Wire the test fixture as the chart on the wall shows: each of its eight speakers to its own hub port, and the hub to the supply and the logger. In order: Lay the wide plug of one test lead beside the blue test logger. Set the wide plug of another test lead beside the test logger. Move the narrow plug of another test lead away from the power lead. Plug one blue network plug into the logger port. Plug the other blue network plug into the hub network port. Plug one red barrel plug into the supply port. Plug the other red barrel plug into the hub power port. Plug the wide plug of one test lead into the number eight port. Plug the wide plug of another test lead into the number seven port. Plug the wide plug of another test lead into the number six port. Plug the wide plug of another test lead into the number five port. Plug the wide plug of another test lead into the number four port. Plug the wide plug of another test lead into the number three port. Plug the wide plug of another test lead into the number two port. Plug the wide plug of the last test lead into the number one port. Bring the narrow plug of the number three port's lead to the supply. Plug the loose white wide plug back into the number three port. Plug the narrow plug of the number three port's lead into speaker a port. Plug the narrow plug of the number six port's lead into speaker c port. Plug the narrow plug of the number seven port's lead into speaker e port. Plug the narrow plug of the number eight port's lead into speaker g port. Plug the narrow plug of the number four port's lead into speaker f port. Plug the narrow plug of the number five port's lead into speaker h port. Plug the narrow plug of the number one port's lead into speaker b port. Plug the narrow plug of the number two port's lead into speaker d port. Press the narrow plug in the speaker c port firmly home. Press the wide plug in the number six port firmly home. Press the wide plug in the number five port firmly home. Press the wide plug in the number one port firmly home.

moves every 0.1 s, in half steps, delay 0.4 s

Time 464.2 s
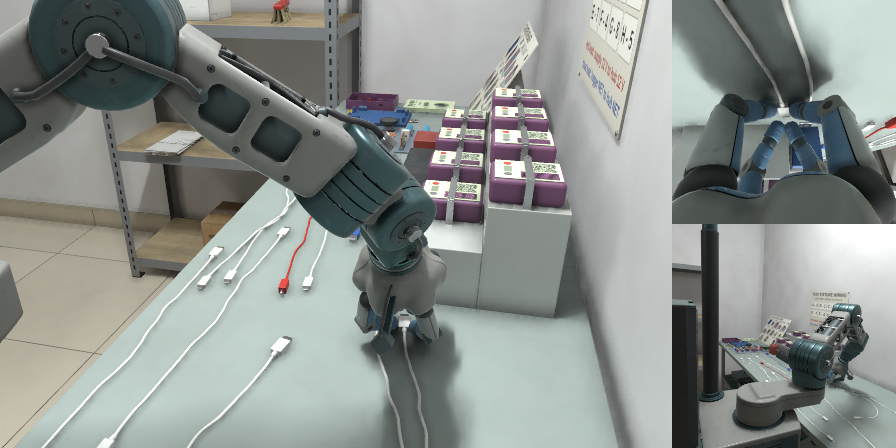C526 R524612415515584553448461576022t500475657i523500657m500516657r485500657e461516364

R499458502487500504500
R501458503487500504500
R502468501487500503500
R500478500490500502500
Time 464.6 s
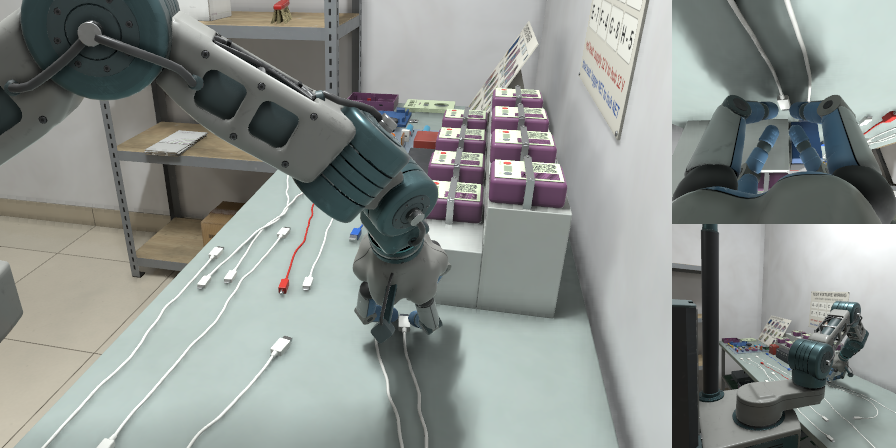C526 R524608415514585551448462577028t500477658i523500657m500523657r477500657e460513365

hold
hold
R500500500
hold
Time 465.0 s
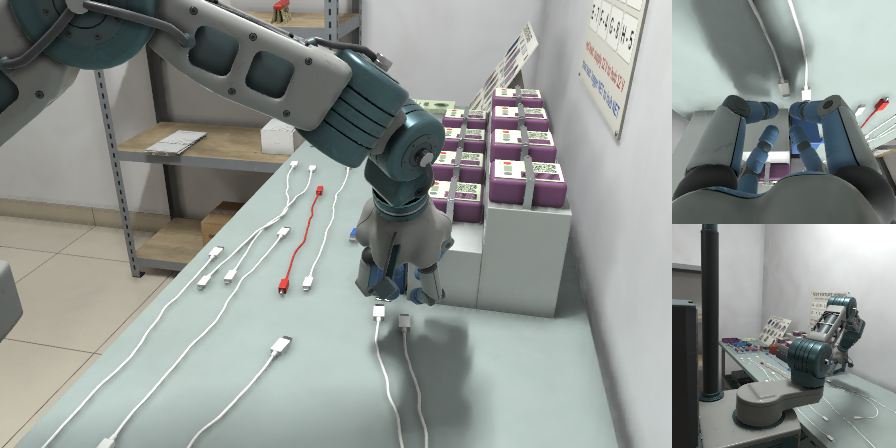C526 R524600415512590543450468580028t500477658i523500657m500523657r477500657e457509368

R500498500t500501500i499500500m500499500r501500500
R500492500500506500500
R497482501500512500500
R492474503500522500500
R487476503500530500500
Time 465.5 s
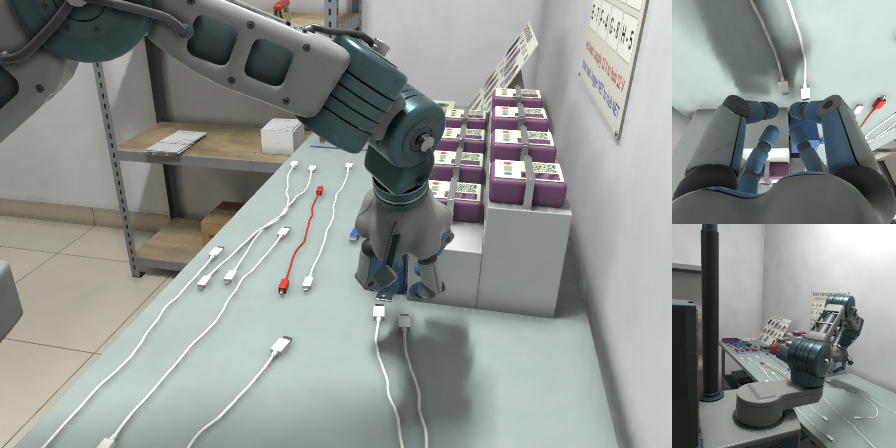C526 R524599415512591541450470581028t500477658i523500657m500523657r477500657e457508369

R481484506500536500500
R475492505500538500500
R471496508500538500500
R471498508500540500500
